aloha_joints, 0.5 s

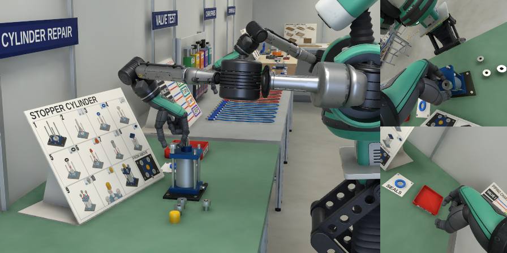R joints 55 78 -28 128 70 -85 43, 447 -289 230, 0 0 -100, 100 -1 0, 23, tips 15 20 124, 15 73 125, 6 44 75, -10 40 66, -22 39 60. L joints 100 18 -97 48 126 -112 -127, 523 126 147, 1 -1 -100, 95 32 0, 16, tips 15 -25 124, 15 -69 126, 6 -44 74, -10 -40 66, -21 -39 59. Torso joints 270. Base. Camera 178 1563 525, 20 -96 -22, -98 -20 0
[1.744, 0.320, -1.689, 0.842, 2.199, -1.950, -2.212, 0.17, 0.015, -0.025, 0.124, 0.015, -0.069, 0.126, 0.006, -0.044, 0.074, -0.010, -0.040, 0.066, -0.021, -0.039, 0.059, 0.954, 1.353, -0.491, 2.227, 1.229, -1.491, 0.754, 0.24, 0.015, 0.020, 0.124, 0.015, 0.073, 0.125, 0.006, 0.044, 0.075, -0.010, 0.040, 0.066, -0.022, 0.039, 0.060, 0.270, 0.000, 0.000, 0.000]

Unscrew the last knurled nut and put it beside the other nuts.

[1.742, 0.269, -1.698, 0.795, 2.153, -2.010, -2.311, 0.17, 0.015, -0.025, 0.124, 0.015, -0.069, 0.126, 0.006, -0.043, 0.074, -0.010, -0.040, 0.066, -0.021, -0.039, 0.059, 0.952, 1.356, -0.489, 2.226, 1.232, -1.486, 0.753, 0.24, 0.015, 0.020, 0.124, 0.015, 0.072, 0.125, 0.007, 0.044, 0.074, -0.010, 0.040, 0.066, -0.021, 0.039, 0.060, 0.270, 0.000, 0.000, 0.000]
